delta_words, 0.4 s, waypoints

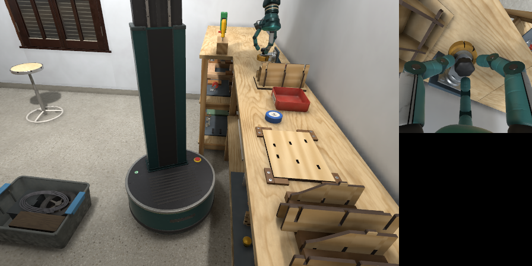R 325 294 1178, -1 99 15, -12 -15 98, 41, tips 0 -29 153, 25 14 153, -25 14 153. Base. Camera 1244, 1 56 83, 100 -3 0

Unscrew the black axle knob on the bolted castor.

R right 1 up 1 cw 54 tipleft 1 open 1t500501499i500500500m500500500 B500500500
